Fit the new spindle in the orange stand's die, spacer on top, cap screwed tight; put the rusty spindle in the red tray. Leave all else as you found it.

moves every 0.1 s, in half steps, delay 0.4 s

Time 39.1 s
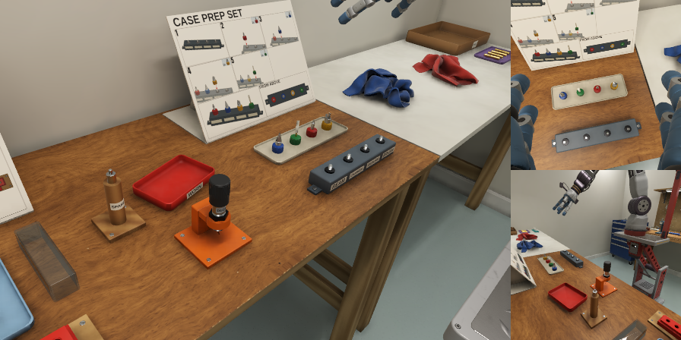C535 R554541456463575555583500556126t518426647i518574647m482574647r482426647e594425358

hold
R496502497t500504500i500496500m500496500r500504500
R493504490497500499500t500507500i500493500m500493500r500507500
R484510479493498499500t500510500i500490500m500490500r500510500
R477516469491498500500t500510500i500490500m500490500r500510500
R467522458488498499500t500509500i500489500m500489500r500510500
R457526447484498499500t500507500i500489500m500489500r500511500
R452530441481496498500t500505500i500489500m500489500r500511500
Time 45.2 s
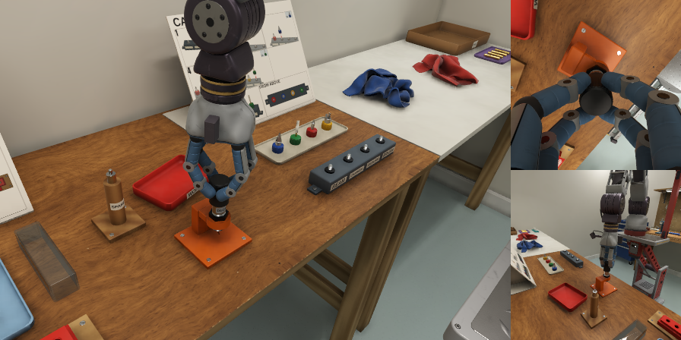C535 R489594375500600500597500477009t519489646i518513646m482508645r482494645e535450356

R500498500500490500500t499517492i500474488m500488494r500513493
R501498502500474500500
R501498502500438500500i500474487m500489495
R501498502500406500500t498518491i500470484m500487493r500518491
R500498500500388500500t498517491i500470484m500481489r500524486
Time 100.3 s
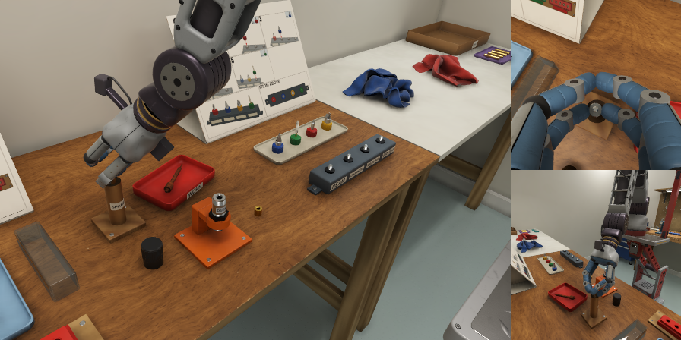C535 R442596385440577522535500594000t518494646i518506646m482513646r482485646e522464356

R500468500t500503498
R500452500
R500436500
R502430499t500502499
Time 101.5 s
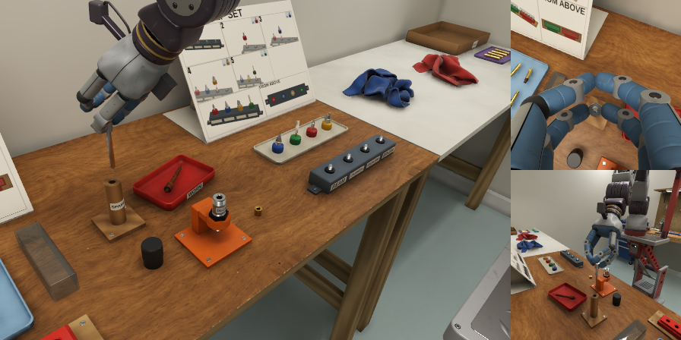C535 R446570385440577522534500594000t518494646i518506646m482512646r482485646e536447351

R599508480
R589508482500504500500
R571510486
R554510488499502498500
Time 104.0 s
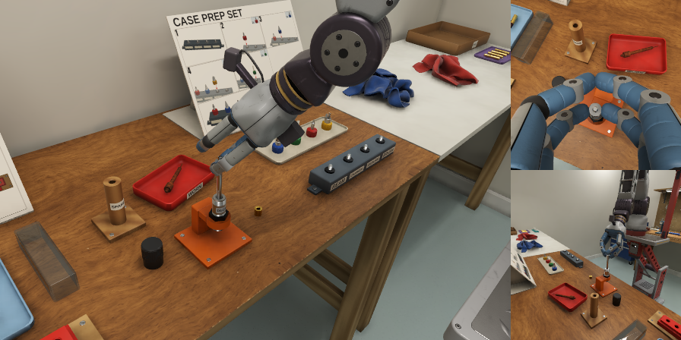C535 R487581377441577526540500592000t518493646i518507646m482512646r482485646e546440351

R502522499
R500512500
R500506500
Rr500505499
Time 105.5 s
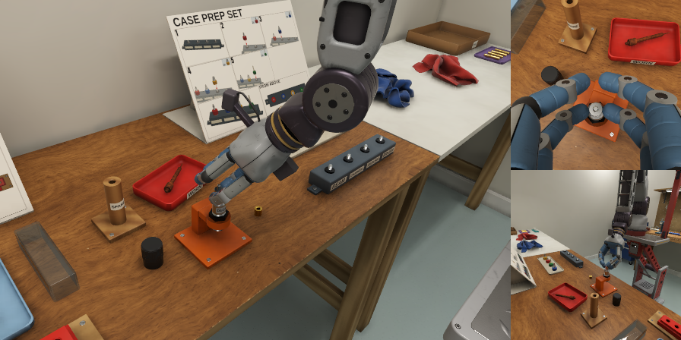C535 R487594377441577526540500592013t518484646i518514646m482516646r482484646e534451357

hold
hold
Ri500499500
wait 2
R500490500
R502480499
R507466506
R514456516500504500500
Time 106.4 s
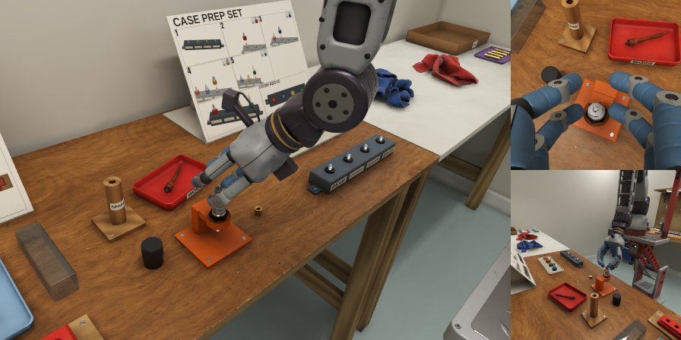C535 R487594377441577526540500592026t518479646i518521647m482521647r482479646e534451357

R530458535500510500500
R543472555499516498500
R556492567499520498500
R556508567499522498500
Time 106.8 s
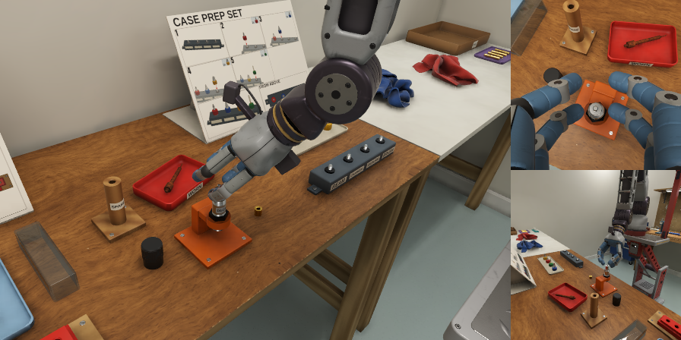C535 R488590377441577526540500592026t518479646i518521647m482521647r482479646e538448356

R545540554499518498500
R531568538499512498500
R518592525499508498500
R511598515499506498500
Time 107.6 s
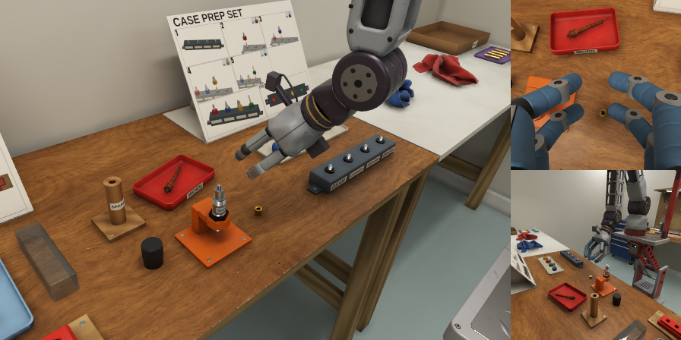C535 R504596396449578536558500582025t518479646i518521647m482521647r482479646e540453371

hold
hold
hold
R500500500
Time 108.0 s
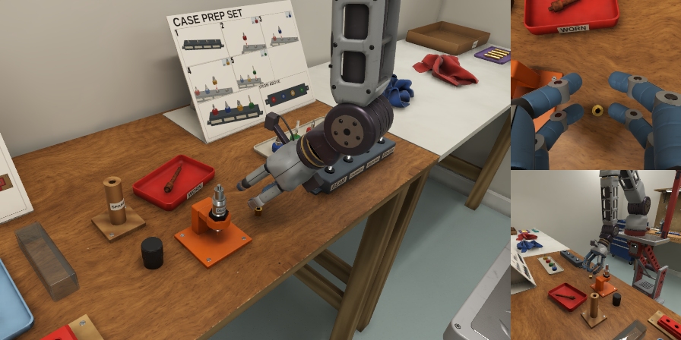C535 R505613398450578536559500581025t518479646i518521647m482521647r482479646e531469380

R500502500
R500506500
R500514500
R500522500
R500528500499502498500t500501500i500498500m500498500r500501500
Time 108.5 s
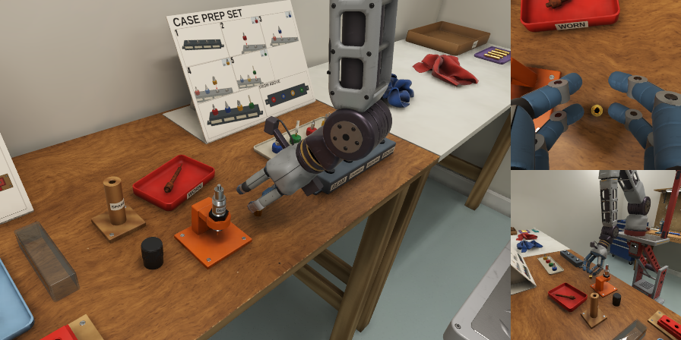C535 R505614398450578536559500581025t518479646i518521647m482521647r482479646e530470380

R498522501t500505500i500494500m500495500r500505500
R500514500500500500500
R500508500t500505500i500494500m500495500r500505500
Rt500505500i500494500m500495500r500505500
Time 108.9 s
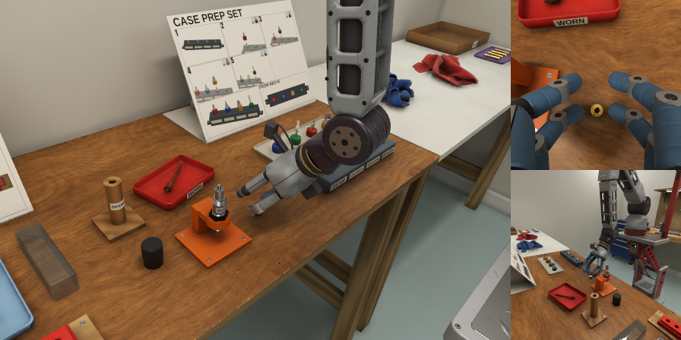C535 R505617398450578536559500581025t518479646i518521647m482521647r482479646e529473381

Rt500505500i500494500m500495500r500505500
Rt500505500i500494500m500495500r500505500
Rt500505500i500494500m500499500r500501500
R500500500t500505500i500494499r500500499
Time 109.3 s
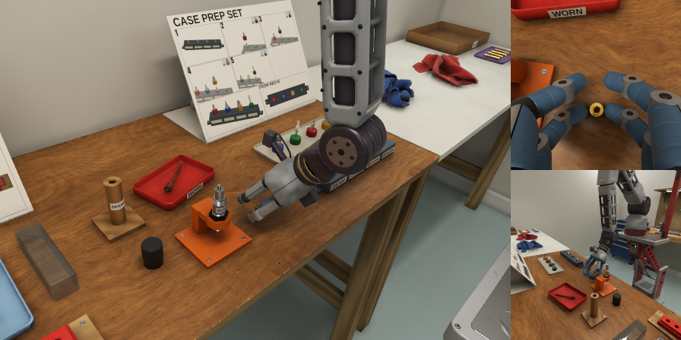C535 R505620398450579536559500581015t518484646i518515647m482516647r482483646e527476382

Rt500505500m500500499r500500499
Rt500501500i500498499m500497499r500502499
Rt500503498i500494497m500492497r500508498
Rt500502498m500493498r500507498
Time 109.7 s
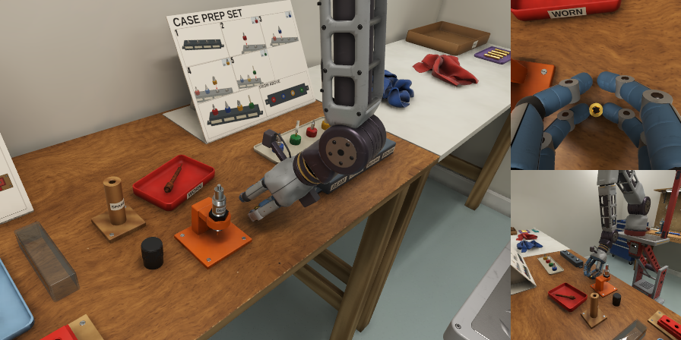C535 R505620398450579537559500581003t518490646i518509647m482514647r482486647e527476382

hold
Ri500495498
R500498500
R500490500
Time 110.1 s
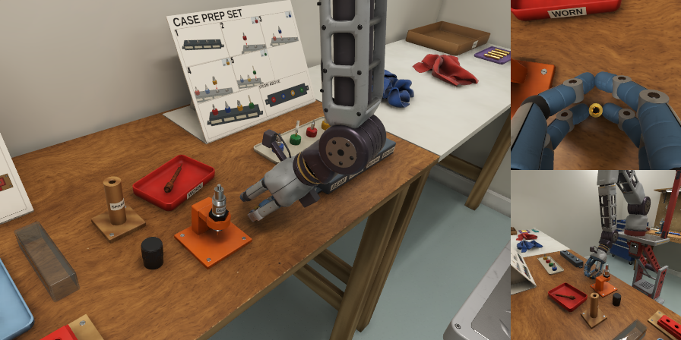C535 R505620398450579536559500581000t518493647i518506647m482513647r482486646e527476382

R499478498
R498456496
R497434495500498500500
R495414494
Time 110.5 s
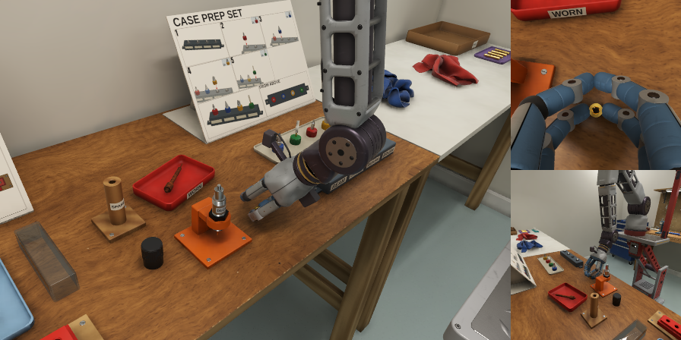C535 R505620398450579536559500581000t518492646i518505646m482513647r482486647e527476382

R493404490500496500500
R490400489
R489404485500496500500
R478424473500492500500
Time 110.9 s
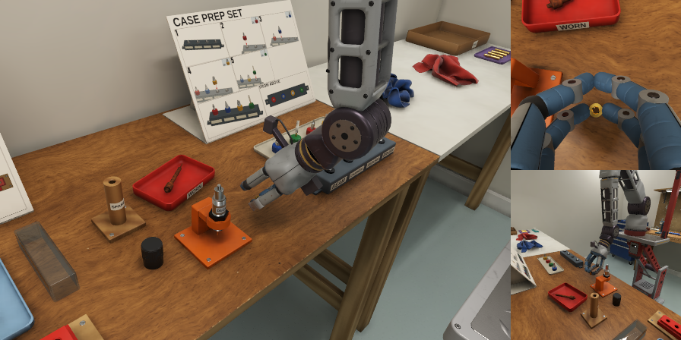C535 R505611397450578536559500581000t518492646i518505646m482513647r482486647e531467379

R465446459500486500500
R449474442499482498500
R440492433500480500500
R444508438500480500500
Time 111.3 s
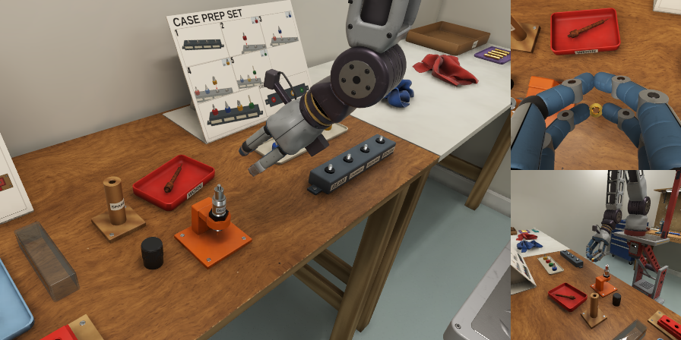C535 R503591395449578535557500582000t518492646i518505646m482513647r482486647e545447367

R460514453500484500500t500502499i500496498
R476514473
R490510487498496501500
hold
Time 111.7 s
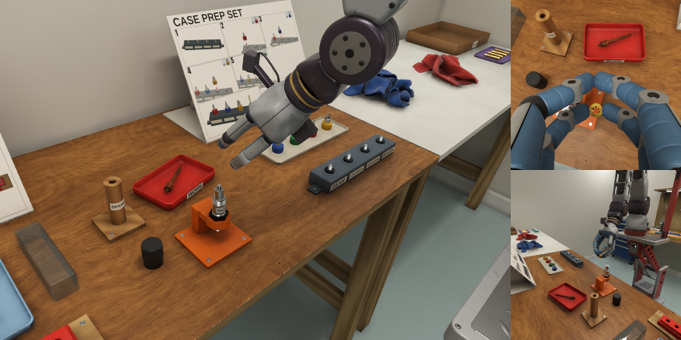C535 R493583384446579529546500589000t518492646i518505646m482513647r482486647e546441356

R500502500
hold
hold
hold
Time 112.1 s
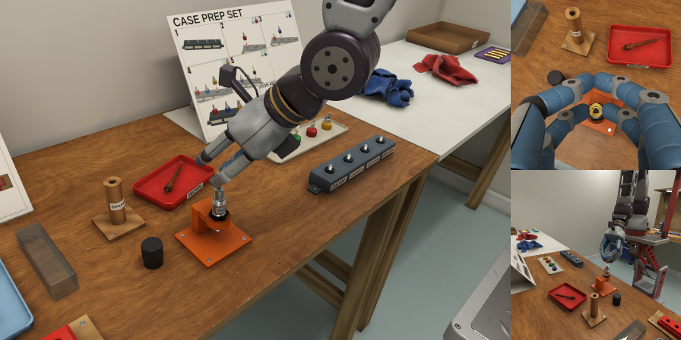C535 R487586377444579525540500592000t518492646i518505646m482513647r482486647e542444353

R500502500
R500504500
R498508501t500502499
R499510503
R501512502i500497499
R500512500
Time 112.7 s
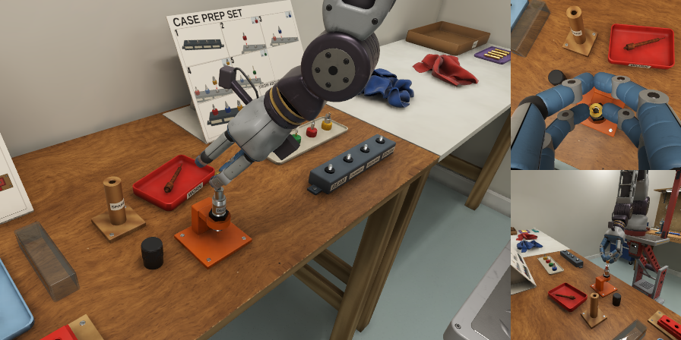C535 R487586376443579524539500592000t518492646i518505646m482513647r482486647e541444354

R500510500
R500508500
hold
hold
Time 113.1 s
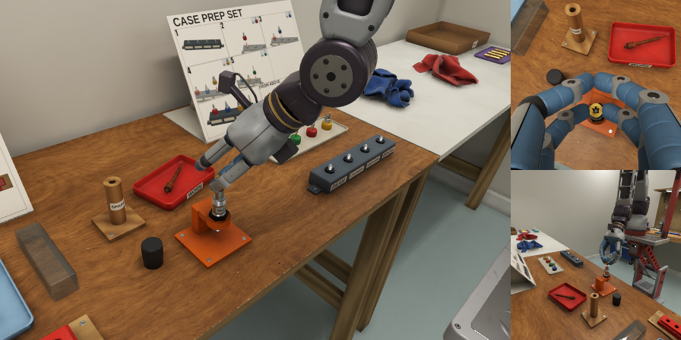C535 R487588377443579524539500592000t518492646i518505646m482513647r482486647e540446355

hold
Rt500500499i500498498m500495498r500505498
Rt500494500i500506500m500501499r500499499
Rt500487501i500515501m500508500r500493500
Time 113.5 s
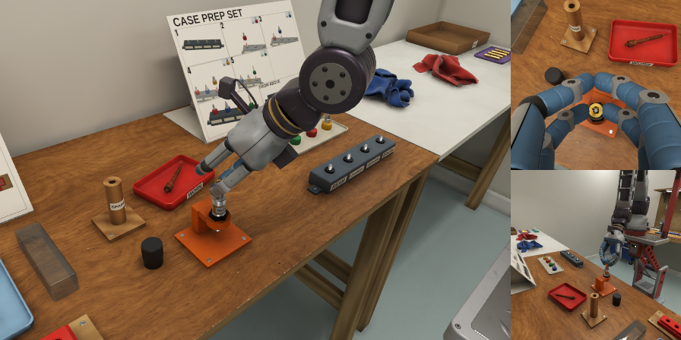C535 R487590377443579524539500592000t518492646i518505646m482513647r482486647e538447355

Rt500486501i500517501m500510500r500491500
hold
Rt500496500
hold
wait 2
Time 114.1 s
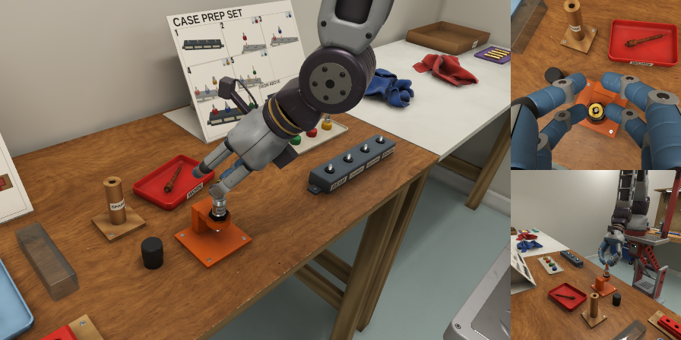C535 R487590377443579524539500592019t518481647i518516647m482518646r482481646e538447355

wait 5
R500490500
R497480499502498499500
R490470494504490494500
R480466490508480485500
R465468481513462476500
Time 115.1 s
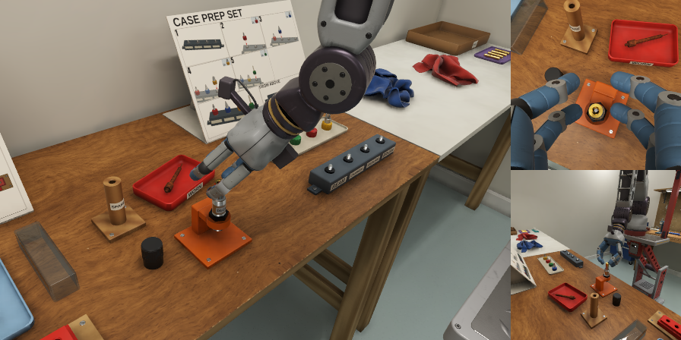C535 R487590377443579524539500592030t518477647i518523646m482523647r482477646e538447355

R450478473519448469500
R442488470519440465500
R440494466519436465500
R447508472517432466500
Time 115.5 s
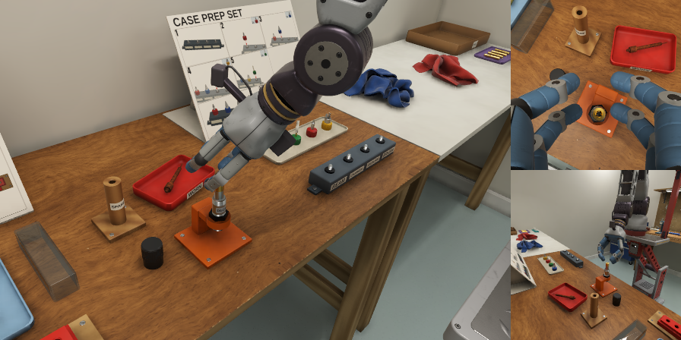C535 R485584376446581523532495594030t518477647i518523646m482523647r482477646e543442352

R455524475514432465500
R465546481512432465500
R476562487509430467500
R483572492506430466500
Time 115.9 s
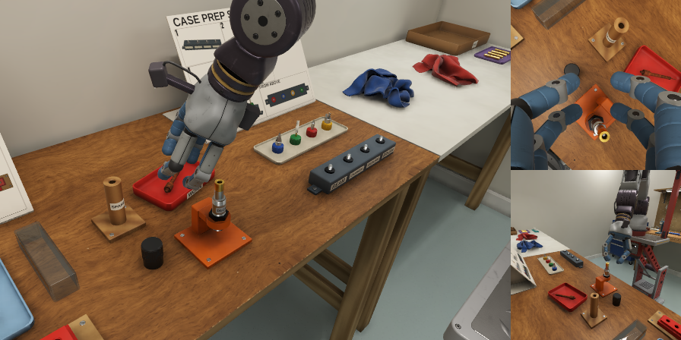C535 R474582369459590514488480597030t518477647i518523646m482523647r482477646e543441347

R487574495503432468500
R488570497501438473500
R490560498499448478500
R494544496498466486500
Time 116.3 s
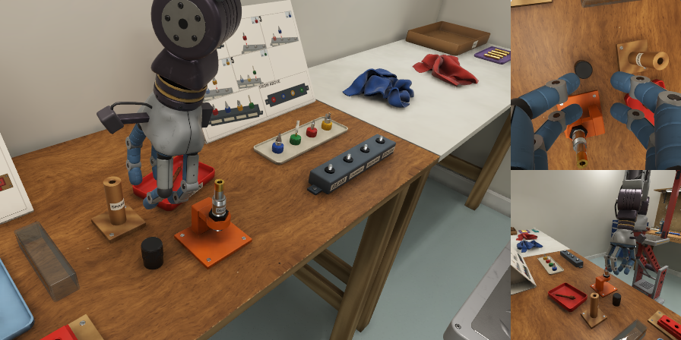C535 R467591365478597506437481576030t518477647i518523646m482523647r482477646e532450347

R497526499499484494500
R500512500499494498500
hold
hold
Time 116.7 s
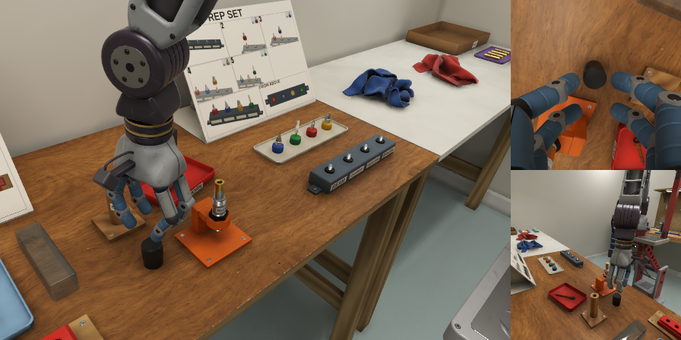C535 R465605364497600501408497540030t518477647i518523646m482523647r482477646e520464350

hold
R498506501
R498512501
R498522501
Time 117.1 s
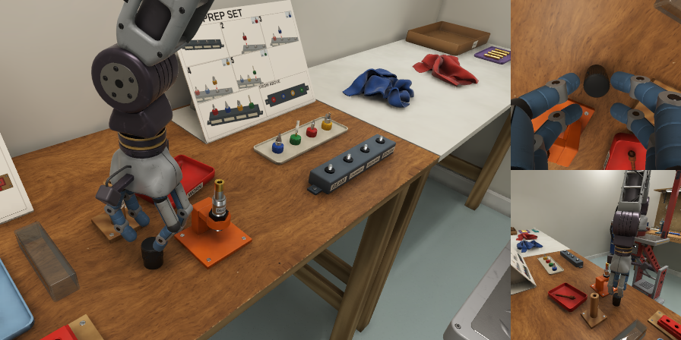C535 R465609364500600500405500532030t518477647i518523646m482523647r482477646e517468350

R499528498t500502500i500499500m500498500r500501500
R499532498t500505500i500495500m500495500r500505500
R500528500t500505500
R501522502t500505500i500495500m500495500
R500512500t500505500i500495500m500495500r500505500
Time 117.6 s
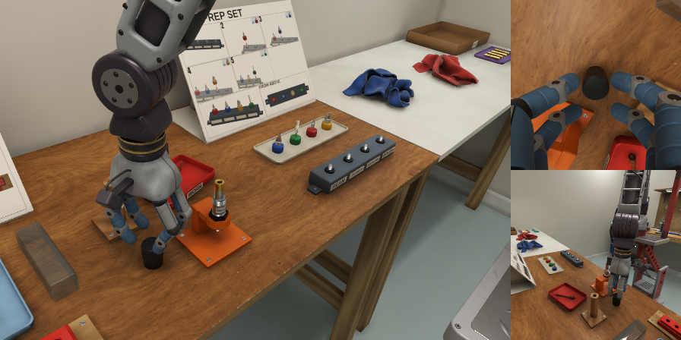C535 R465611364500600500405500532030t518477647i518523646m482523647r482477646e516470350

R500506500t500505500i500495500m500495500
Rt500505500i500495500m500495500r500505500
Rt500505500i500495500m500495500r500505500
Rt500501500i500495500m500498500r500505500
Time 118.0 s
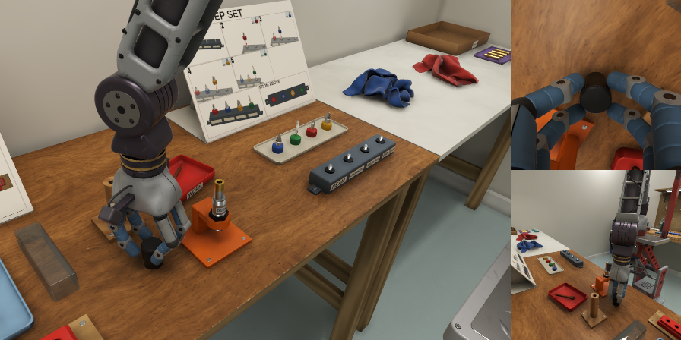C535 R465617364500600500405500532020t518482647i518518646m482519647r482481646e514474351

Rt500499500i500499500m500500499r500505500
Rt500506498i500493497m500492497r500506498
Rt500512495i500486493m500484493r500513494
hold
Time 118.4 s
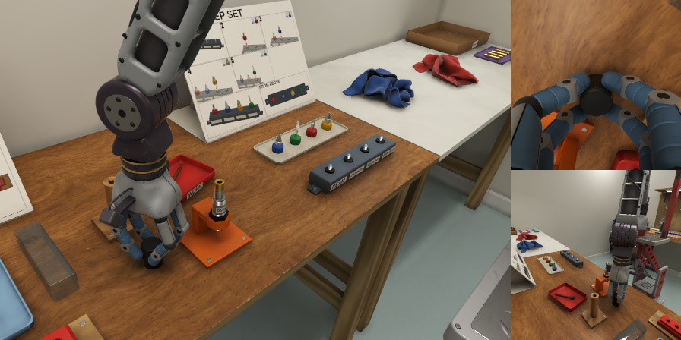C535 R465618364500600500405500532010t518487647i518513647m482514647r482486647e513474351

hold
R500490500
R500478500500496500500m500488495
R502460499500482500500
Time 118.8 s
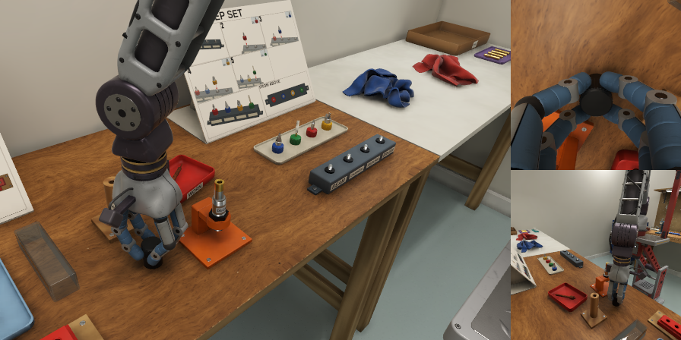C535 R465618364500600500405500532005t519490646i518511646m482512646r482488647e513474351

R503446501500464500500
R505438502502440499500
R506436504502420499500
R508436503500408500500i500488495m500487494r500513494
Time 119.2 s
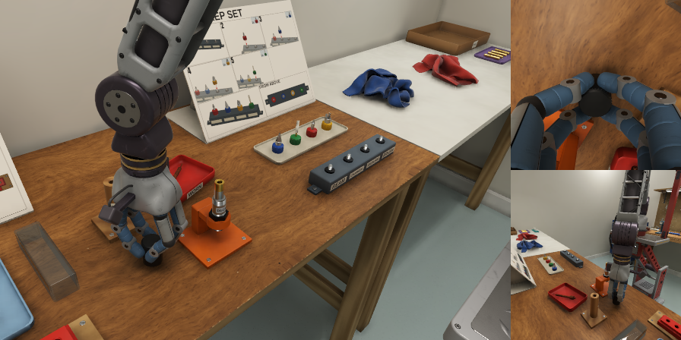C535 R465616364500600500405500531002t519491646i518510645m482511646r482489646e514473351

R506436504500404500500t499509496i500486494m500485494r500515493
R506436504502404499500t499510495i500484493m500483492r500516492
R508436503502404499500t499511495m500482492r500517492
R508438503502402499500i500484492m500483492
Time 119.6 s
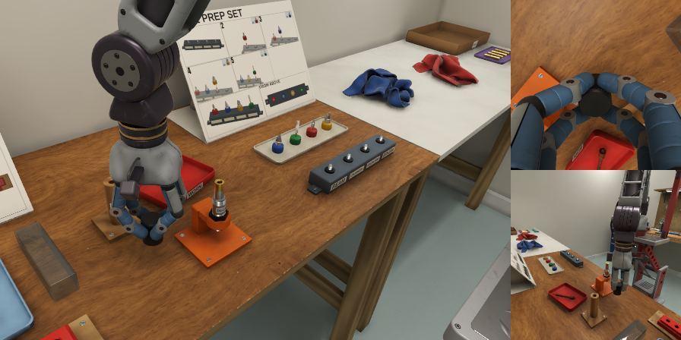C535 R466604364500600500400500491002t519491646i518510645m482511646r482489646e520464350

R511440504502402499500
R517448508500402500500
R528460513499402498500
R543478522502402499500
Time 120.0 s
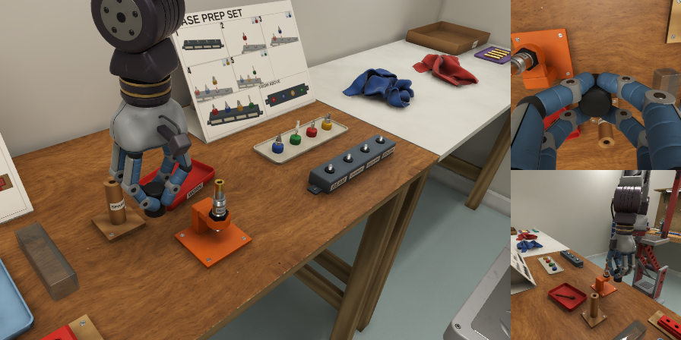C535 R467590365499600500430500429002t519492645i518509645m482510645r482489646e527455348

R557492526502404499500
R562502528502404499500
R560508529502406499500
R554514525502416499500
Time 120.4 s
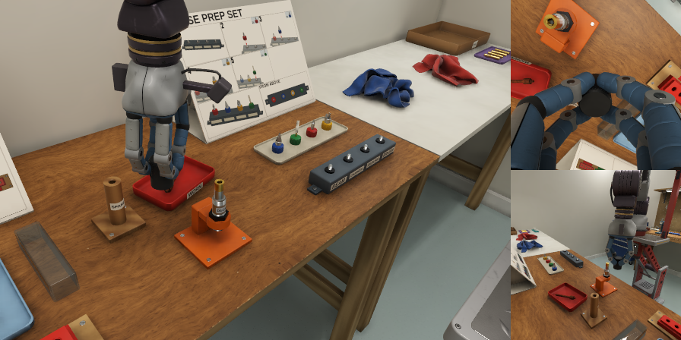C535 R471579367500600500494500400001t519492645i518509645m482509645r482489646e535448348

R542520520502432499500
R526518512500458500500
R514512507500480500500
Rt499508496i500487494m500486494r500514493
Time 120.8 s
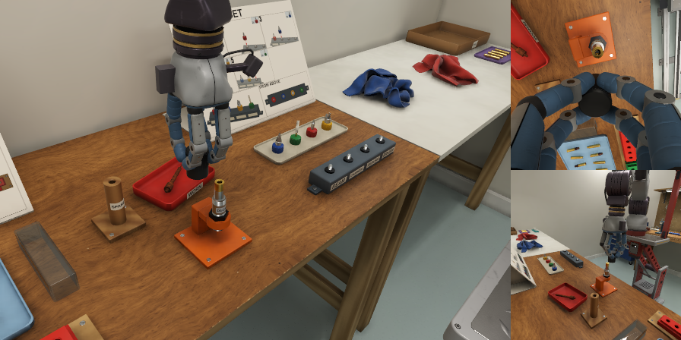C535 R483579372500600500560500420001t519492645i518509645m482509645r482489646e541443351

Rt499506497i500489495m500489495r500511495
hold
hold
R500510500
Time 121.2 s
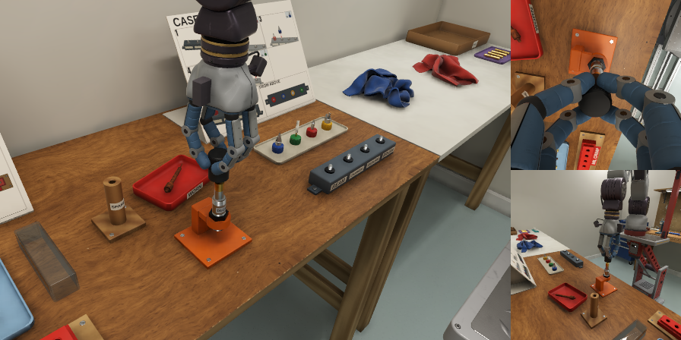C535 R489582376499600500583500445001t519492645i518509645m482509645r482489646e542443353

R500520500
R500530500
R498536501
R498534501
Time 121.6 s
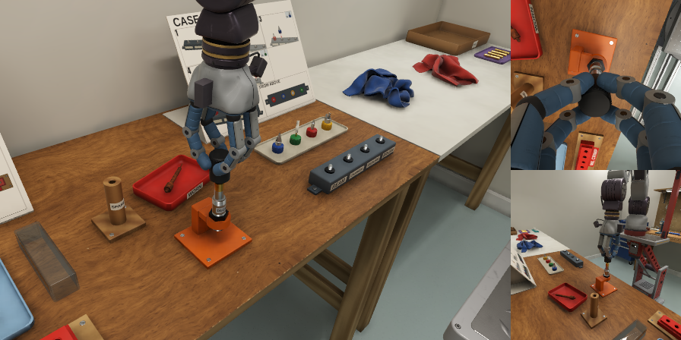C535 R490582376500600500584500445002t519491645i518509645m482510645r482489646e542443353

R499528498
R499518498
R500512500
R500504500500510500500
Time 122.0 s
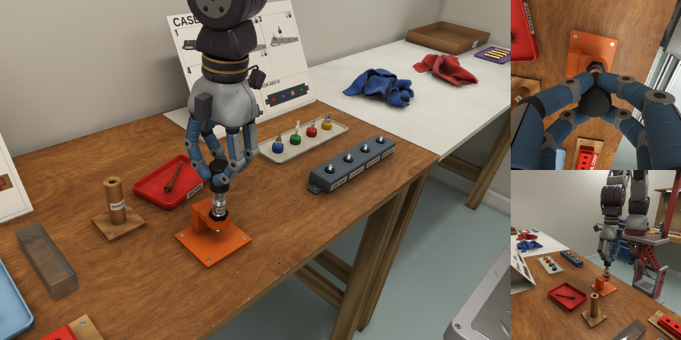C535 R490588376500600500584500445002t519491645i518509645m482510645r482489646e539446355

R497502499500526500500t499508496i500487494m500488494r500513494
R497502499500562500500t499510495i500485493m500486493r500515493
R497502499498594501500t499511495i500483492m500484492r500516492
R499502498498612501500
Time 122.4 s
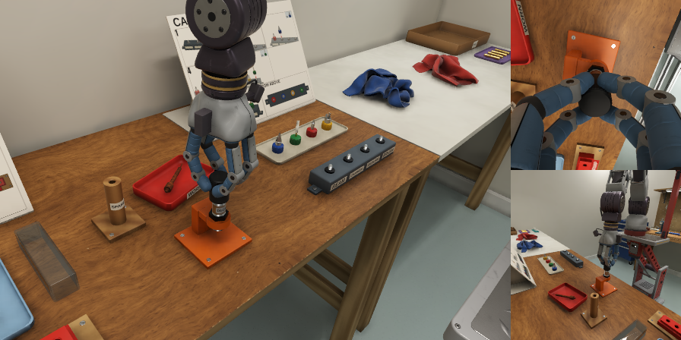C535 R490592376500600500584500445002t519491645i518509645m482509645r482490645e536449356

R498502501498616501500m500484493
R498500501500616500500
R499500498500614500500
R499502498498614501500
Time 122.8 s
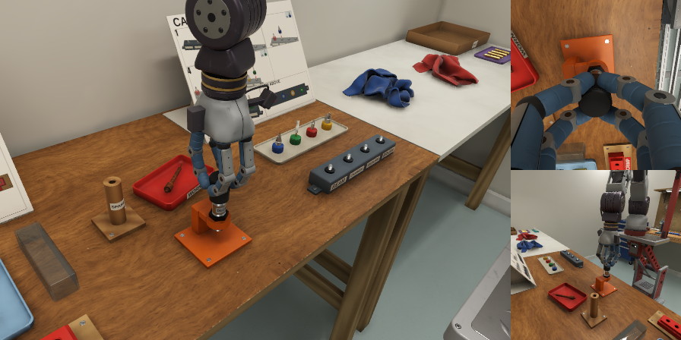C535 R490593376500600500555500416002t519492645i518509645m482509645r482490645e536449356

R500502500498614501500
R500500500498616501500
R500500500498614501500
R500502500498614501500
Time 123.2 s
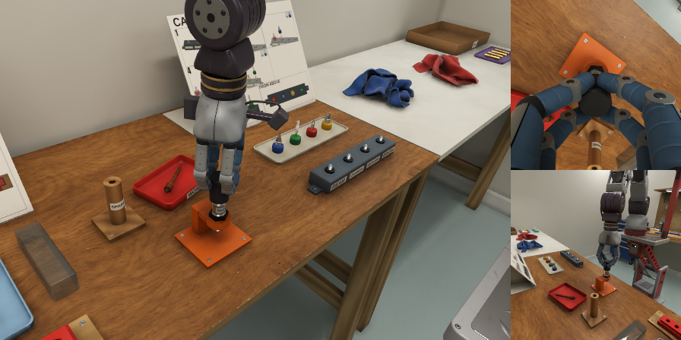C535 R490593375500600500475500403001t519492645i518509645m482508645r482490645e536449356

R500502500498614501500
R499500498498614501500
R499500498498614501500
R501502497498614501500
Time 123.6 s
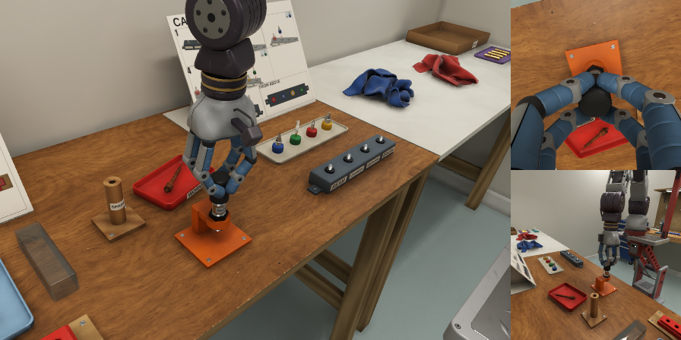C535 R489593376500600500411500454001t519492645i518509645m482508645r482490645e536449356

R501502497498616501500
R499500498497616499500
R499502498497614499500
R499502498498614501500
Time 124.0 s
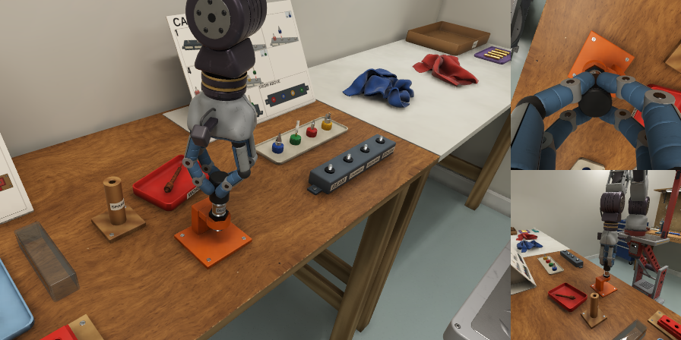C535 R489593376499600500406499535001t519492645i518509645m482508645r482490645e536449356

R499502498499614503500
R499502498498614501500
R499500498498614501500
R499500498498614501500
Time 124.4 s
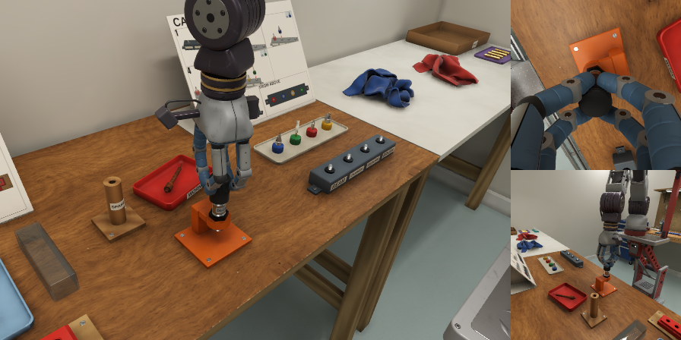C535 R490593376500600500464500593001t519492645i518509645m482509645r482490645e536449356

R498502496499614503500
R499502498500614500500
R499500498500614500500
R497500499498614501500
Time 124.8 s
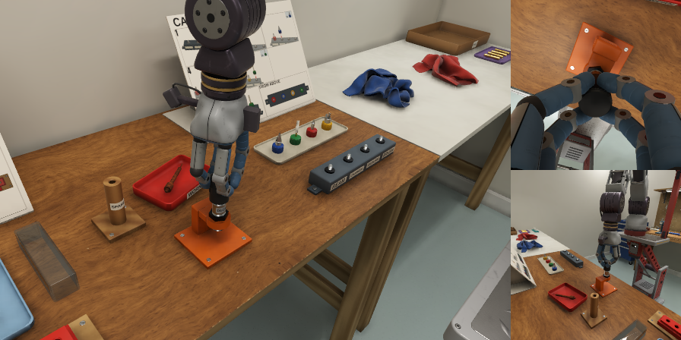C535 R490593376500600500545500590001t519492645i518509645m482509645r482490645e536449356

R497502499499608503500
R497500499500568500500
R497500499500526500500
hold
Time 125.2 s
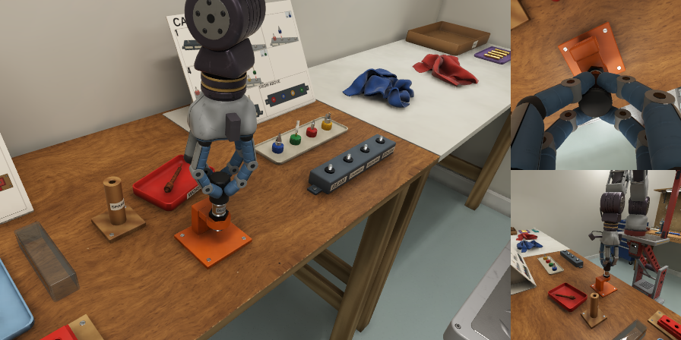C535 R490593376500600500596500527001t519492645i518509645m482509645r482490645e536449356

hold
Ri500484492r500516493
Rt499505497i500490495m500491495r500510496
Rt499495500i500502499m500503500r500498500
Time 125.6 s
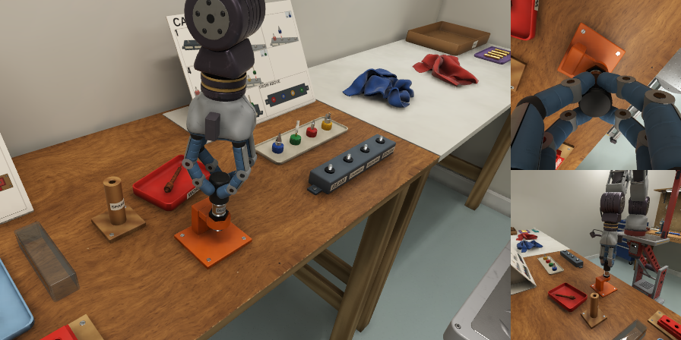C535 R490593376500600500597500476001t519492645i518509645m482509645r482490645e536449356

Rt499488501i500511501m500511501r500490501
R499500498500494500500t499487502i500512502m500512502r500489502
R499500498500480500500t499488502i500512502m500513502r500489502
R500500500500444500500t500495501i500506501m500507501r500495501
R500500500501408502500t500499500i500501500m500502500r500499500
R500500500501392502500t500502500m500499500
